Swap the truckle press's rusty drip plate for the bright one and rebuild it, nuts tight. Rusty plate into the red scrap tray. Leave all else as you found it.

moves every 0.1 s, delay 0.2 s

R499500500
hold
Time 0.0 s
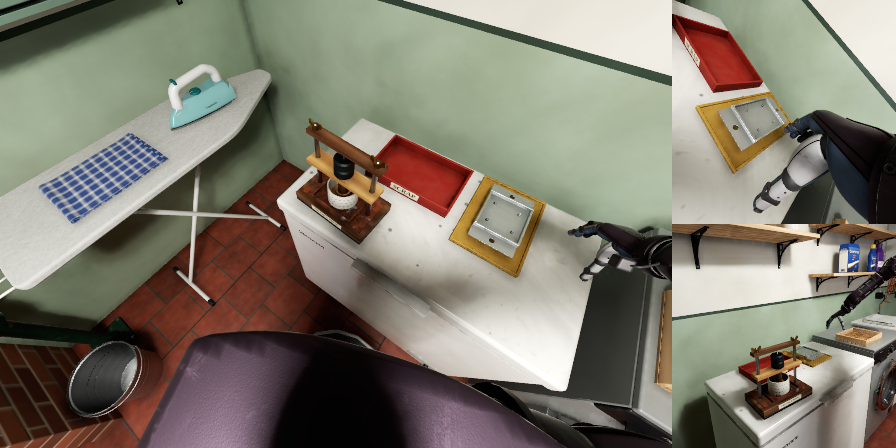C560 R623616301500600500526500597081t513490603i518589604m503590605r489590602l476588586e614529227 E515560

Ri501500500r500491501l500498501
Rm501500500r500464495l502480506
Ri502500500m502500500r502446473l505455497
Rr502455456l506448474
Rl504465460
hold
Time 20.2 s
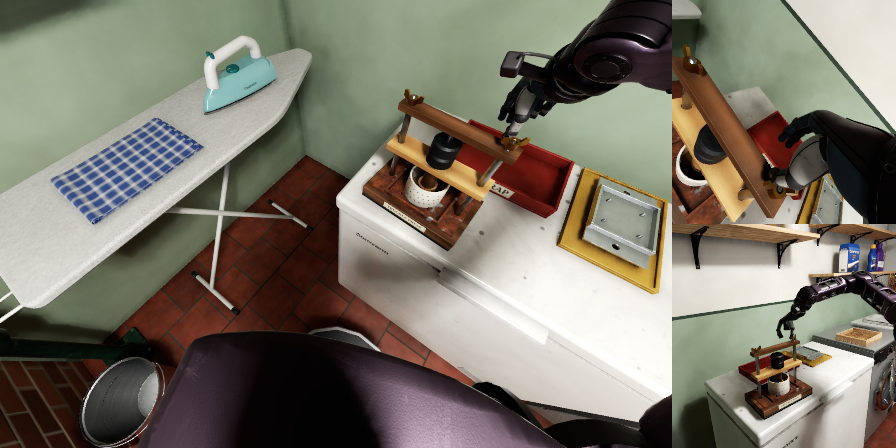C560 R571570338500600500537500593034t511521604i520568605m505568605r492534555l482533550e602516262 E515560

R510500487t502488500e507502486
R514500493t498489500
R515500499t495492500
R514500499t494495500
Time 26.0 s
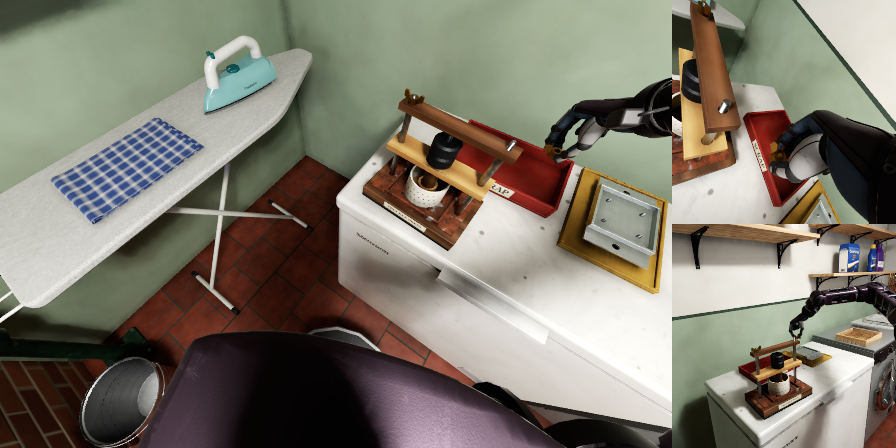C560 R595579331500600500505500600010t513526605i520550606m505549605r492534549l482534544e613530244 E515560

R508555505500508500500t501509497i499496498e501524511
R506556507500508499500t501510497i499495498m500495497r499501499e499523515
R505556508500507499500l500501499e496522521
R503554509501506500500r500501498
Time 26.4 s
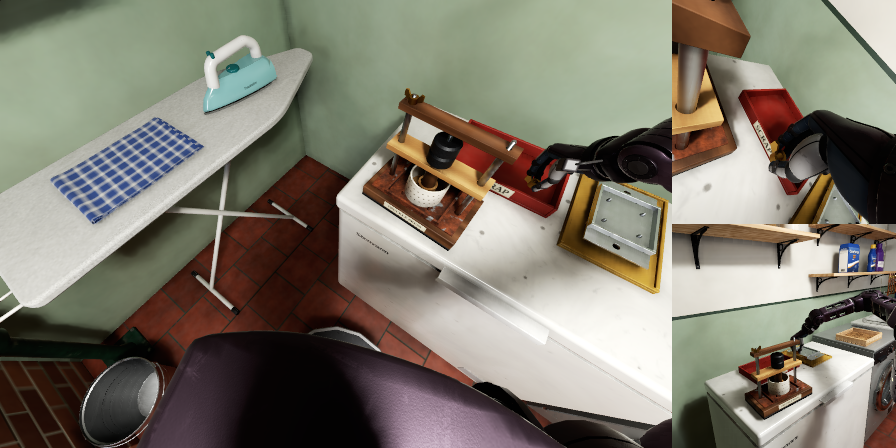C560 R601601333500600499517501599010t513527605i520550605m505549605r492535549l482534544e614539247 E515560

R502551508501506500500t500509497
R500542505
R499532503500502500500
R499521501
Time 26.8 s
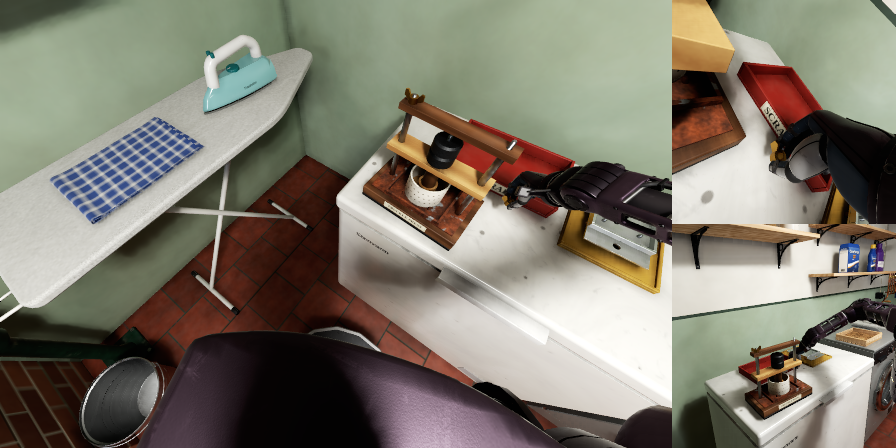C560 R603623336500600499526501597010t513527605i520550605m505549605r492536547l482535543e612548255 E515560

R499513500t500506499i499497499m500496499
Rt500502500i500499500m500499500
Rt500499500i500501500m500501500
R499500499t500497500i500503500m500503500
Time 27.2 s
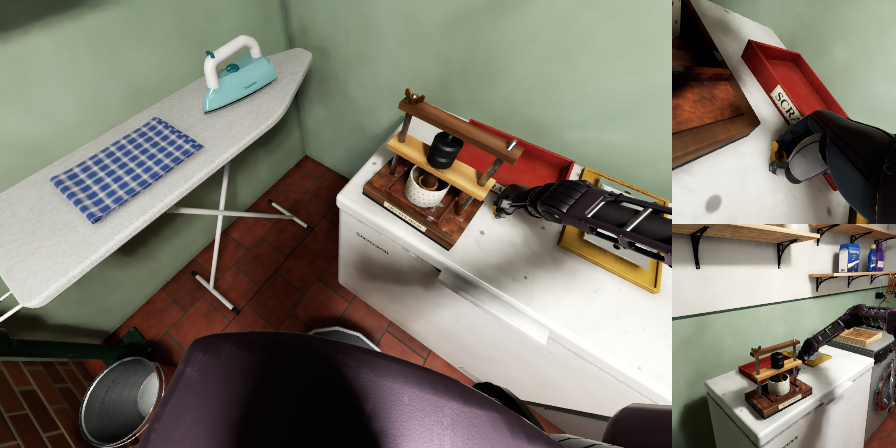C560 R603634337499600499528501596011t513526605i520550605m505549605r492536547l482535543e610554259 E515560

Rt500495500i500505500m500505500
Rt500486500i500514500m500515500r500499504l501498502
Rt500485500i500514500m500515500r500499503l501498503
Rt500486499i500512500m501511500r500498506l500499504
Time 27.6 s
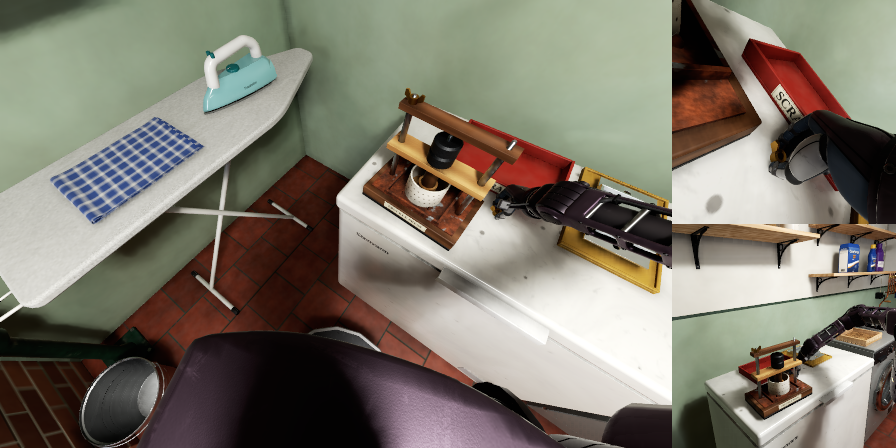C560 R603634337499600499528501596015t513525605i520553605m505552605r492536547l482535543e610554259 E515560

Rt500495499i500507499m501506499r500500503l500499503
Rt500502500m501503500r499501503
R499500500i500501500r500500502l500500501
Ri500497501m500499501l500500501
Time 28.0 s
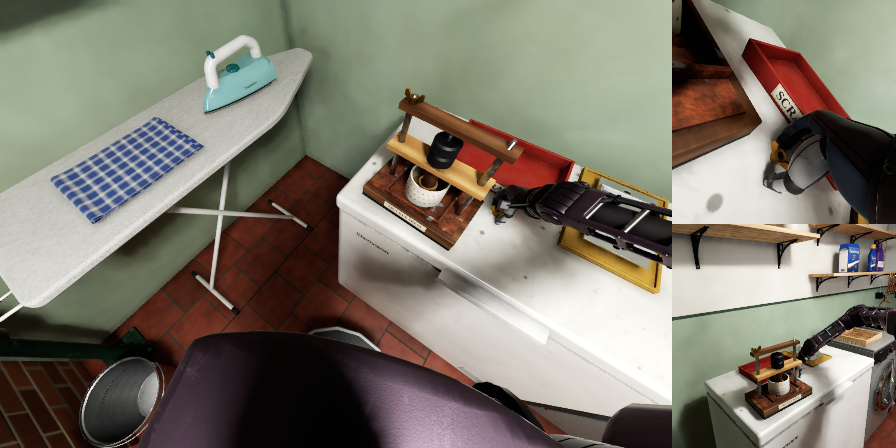C560 R603634337500600499528501596043t513510604i520567605m505565605r492534552l482533547e611554259 E515560

Rt500502500i500496501l500500501
Rt500504499i500498500m500499500r500499501l500500502
Rt500509499i500497500m500496500r500500499l501500500
Rt500510499i499496500m500496499r500500498l501501498
